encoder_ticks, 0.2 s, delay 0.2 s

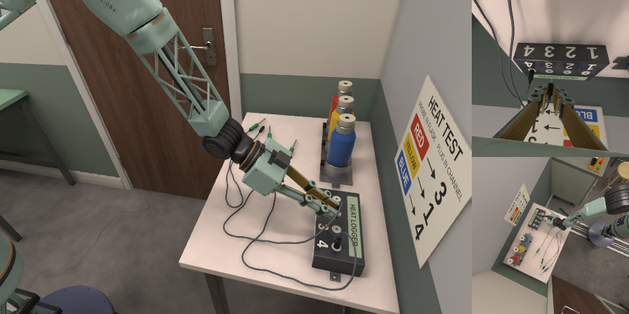R joints -29 60 98 -134 41 164, 1023 358 136, 85 -8 -52, 12 99 4, 14. Torso joints 257. Camera 945 -158 731, -24 73 -64, 96 26 -7
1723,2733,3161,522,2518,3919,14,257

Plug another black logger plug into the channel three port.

1734,2764,3160,459,2565,3943,0,257
